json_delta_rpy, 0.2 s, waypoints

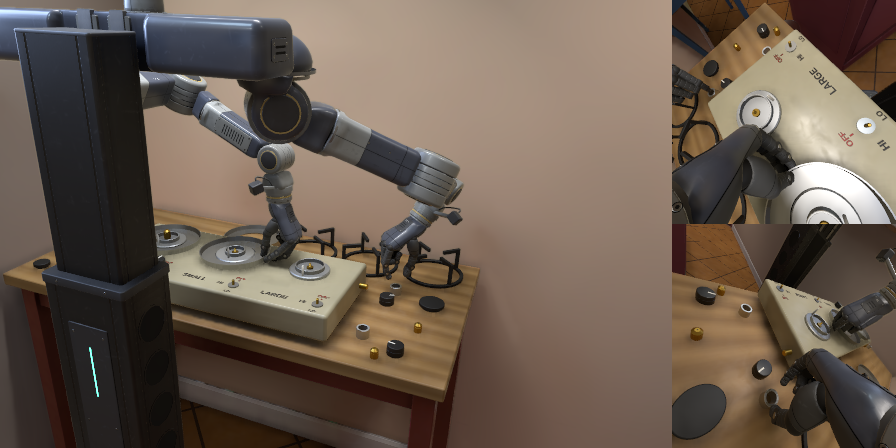R 417 -364 56, 1 0 -100, -64 77 0, 18, tips 15 24 124, 16 69 125, 6 43 73, -10 40 65, -21 39 59. L 308 -70 93, -5 52 -85, 3 85 52, 0, tips 14 -38 124, 24 -52 126, 5 -52 125, -10 -43 56, -22 -42 51. Base. Camera -706 -613 637, 87 32 -37, 36 -93 3

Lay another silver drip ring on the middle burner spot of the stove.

{"right": {"position": {"x": 0.1, "y": -0.5, "z": -14.2}, "rotation": {"roll": 0.0, "pitch": -0.1, "yaw": 0.0}, "grip": 0.22, "thumb": {"thumb_x": -0.3, "thumb_y": -2.8, "thumb_z": 0.1}, "index": {"index_x": -0.3, "index_y": 2.8, "index_z": 0.1}, "middle": {"middle_x": 0.0, "middle_y": 0.0, "middle_z": 1.6}, "ring": {"ring_x": 0.0, "ring_y": 0.0, "ring_z": 0.7}, "little": {"little_x": 0.1, "little_y": -1.0, "little_z": 0.4}}, "left": {"position": {"x": 0.0, "y": 0.1, "z": 8.3}, "rotation": {"roll": 0.1, "pitch": 0.0, "yaw": -0.1}, "grip": 0.03, "thumb": {"thumb_x": -0.1, "thumb_y": 2.4, "thumb_z": -0.1}, "index": {"index_x": -0.1, "index_y": -3.5, "index_z": -0.1}, "middle": {"middle_x": 0.0, "middle_y": -3.5, "middle_z": -0.1}, "ring": {"ring_x": -0.2, "ring_y": -0.2, "ring_z": 0.0}, "little": {"little_x": 0.4, "little_y": 0.0, "little_z": -0.2}}, "base": {"forward": 0.0, "left": 0.1, "turn_left": 0.0}}
